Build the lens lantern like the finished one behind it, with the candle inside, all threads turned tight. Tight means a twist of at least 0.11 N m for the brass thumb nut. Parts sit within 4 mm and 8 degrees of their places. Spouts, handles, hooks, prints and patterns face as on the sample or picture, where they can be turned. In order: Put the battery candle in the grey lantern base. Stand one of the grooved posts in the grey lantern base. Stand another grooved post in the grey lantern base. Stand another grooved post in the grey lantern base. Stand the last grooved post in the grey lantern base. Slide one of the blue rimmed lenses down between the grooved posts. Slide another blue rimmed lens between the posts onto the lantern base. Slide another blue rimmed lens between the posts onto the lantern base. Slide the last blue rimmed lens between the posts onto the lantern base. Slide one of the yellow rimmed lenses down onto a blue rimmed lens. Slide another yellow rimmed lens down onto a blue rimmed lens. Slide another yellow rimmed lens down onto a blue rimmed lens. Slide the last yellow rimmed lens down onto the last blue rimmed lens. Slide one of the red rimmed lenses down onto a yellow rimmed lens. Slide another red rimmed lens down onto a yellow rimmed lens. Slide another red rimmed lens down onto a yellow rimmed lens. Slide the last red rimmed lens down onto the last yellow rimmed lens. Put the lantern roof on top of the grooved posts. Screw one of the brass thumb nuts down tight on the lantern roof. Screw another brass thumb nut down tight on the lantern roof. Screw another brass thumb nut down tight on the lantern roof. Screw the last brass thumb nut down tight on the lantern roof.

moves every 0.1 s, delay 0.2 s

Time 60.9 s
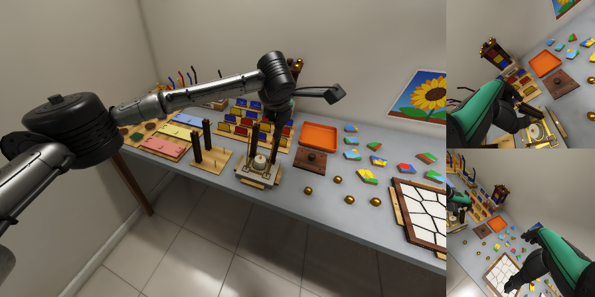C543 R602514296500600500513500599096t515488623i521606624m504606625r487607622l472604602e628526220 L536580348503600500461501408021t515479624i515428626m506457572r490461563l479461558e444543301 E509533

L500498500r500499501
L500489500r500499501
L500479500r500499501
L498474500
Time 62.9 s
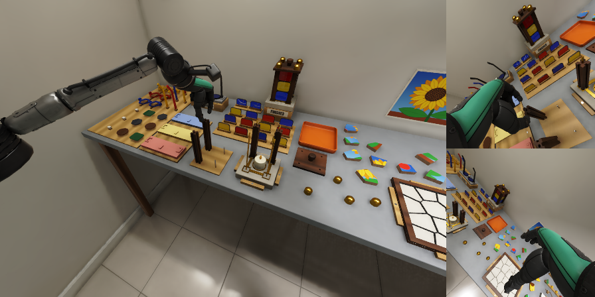C543 R602514296500600500513500599096t515488623i521606624m504606625r487607622l472604602e628526220 L482578369500600499460499408022t515479624i515428626m506457574r490460566l478461559e409544291 E509533

hold
L500499499
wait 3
L500507500t500495501i500506500
L500513500500501500500t500490501i500512500
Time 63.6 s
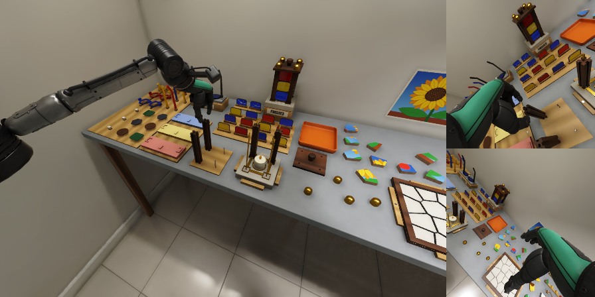C543 R602514296500600500513500599096t515488623i521606624m504606625r487607622l472604602e628526220 L482578369500600499461499408021t515479624i515428626m506457574r490460566l478461559e409544291 E509533

L500517499t500489500i501513500
L500515499t500497499i500504499
L500509499t501491497i502509497m500500499r500500499l501500499
L500503500t501484495i502515494m500500497r500500497l501500497
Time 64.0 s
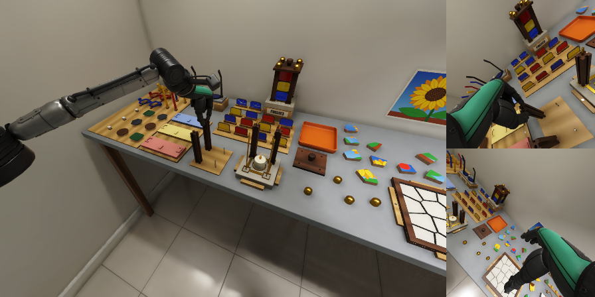C543 R602514296500600500513500599096t515488623i521606624m504606625r487607622l472604602e628526220 L482584369500600499460499408007t515470625i516439626m506457574r490460566l478461559e409546290 E509533

Lt502479493i503519493
Lt502480494m500500497r500500497l501500497
Lm500500497r500500497l500500498
L500498500m500500497l500500498
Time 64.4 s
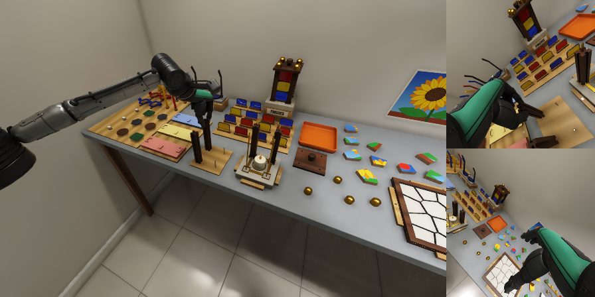C543 R602514296500600500513500599096t515488623i521606624m504606625r487607622l472604602e628526220 L482585369500600499460499408004t515467624i516441625m506457571r490460562l479461556e409547290 E509533

L500489500m500500497r500500497l500500498
L500477500
L500466500m500500497r500499497l500499498e502486503
L501461499e502481503
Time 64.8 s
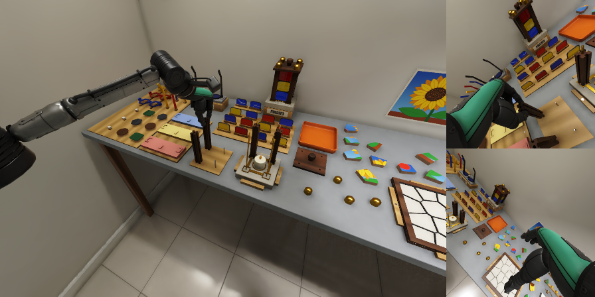C543 R602514296500600500513500599096t515488623i521606624m504606625r487607622l472604602e628526220 L482581369500600499460499408004t515467624i516441625m506456567r491460559l479461554e409545290 E509533

L507464494m500500497l500499498e505484504
L516470486r499499499l500499499e507488504
L527470477499500501500e512487506
L534466471m500499498r499499499l500499499e516483508
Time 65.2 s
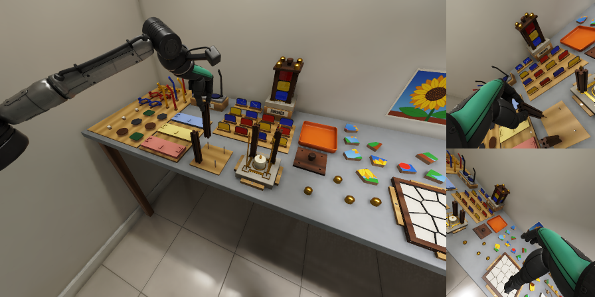C543 R602514296500600500513500599096t515488623i521606624m504606625r487607622l472604602e628526220 L486566365500600499460499408004t515467624i516441625m506456564r490459557l478459551e411539292 E509533

L539463467499500502500
L540463466
L540462466r500498499
L538464467499500501500
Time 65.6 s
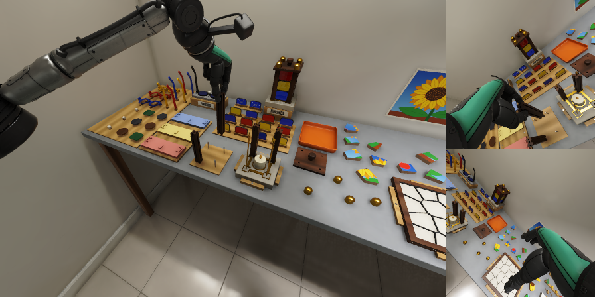C543 R602514296500600500513500599096t515488623i521606624m504606625r487607622l472604602e628526220 L500553354498600498460498408004t515467624i516441625m506455562r490458556l478458551e419532296 E509533

L533468471499500502500
L527476476
L517491484
L509504492
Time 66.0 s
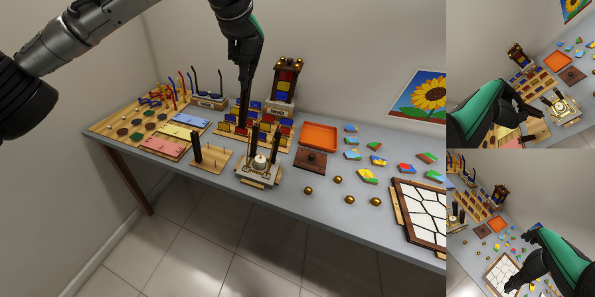C543 R602514296500600500513500599096t515488623i521606624m504606625r487607622l472604602e628526220 L514540342496600498460496408004t515467624i516441625m506455562r490457555l478458551e430524298 E509533

L503507497
hold
L499500500
hold
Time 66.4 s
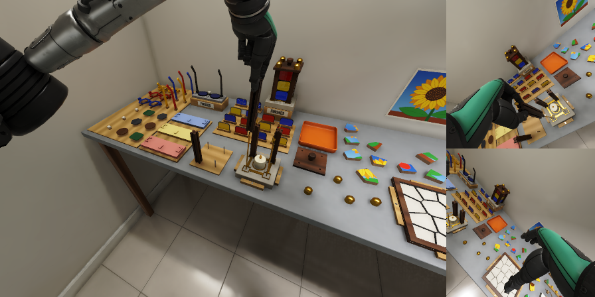C543 R602514296500600500513500599096t515488623i521606624m504606625r487607622l472604602e628526220 L516541340496600497460496408004t515467624i516441625m506455562r490457555l478458551e431525299 E509533

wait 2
L500502500
L500504499e497498499
L500506499
L500505500
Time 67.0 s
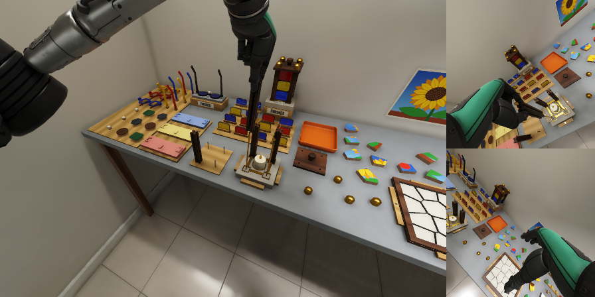C543 R602514296500600500513500599096t515488623i521606624m504606625r487607622l472604602e628526220 L516542340496600497460496408004t515467624i516441625m506455562r490457555l478458551e431525298 E509533

L501506500
L501506500
L501507500
L500506500
